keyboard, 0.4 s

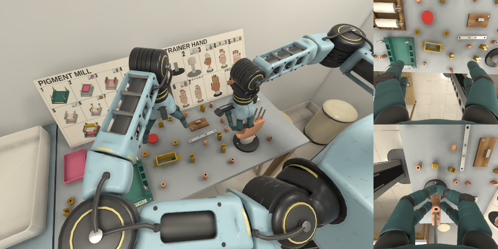R 164 515 400, 8 100 4, -39 -1 92, 0, tips 18 -5 130, 19 8 130, -19 16 131, -19 -14 131. L -85 441 335, 0 100 0, 91 0 41, 112, tips 19 66 131, 19 -66 131, -19 -66 131, -19 66 131. Base. Camera 676, -3 79 62, 100 3 0

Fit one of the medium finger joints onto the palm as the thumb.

R> f4 s1
